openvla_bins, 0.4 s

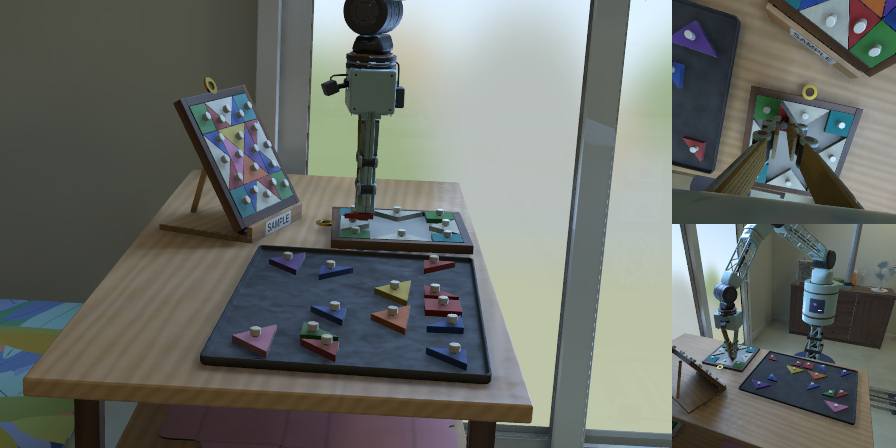R 53 -47 2048, -4 97 24, -6 -24 97, 13. Camera 1293, 4 -97 -25

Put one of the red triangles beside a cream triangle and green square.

127 130 131 127 127 126 13
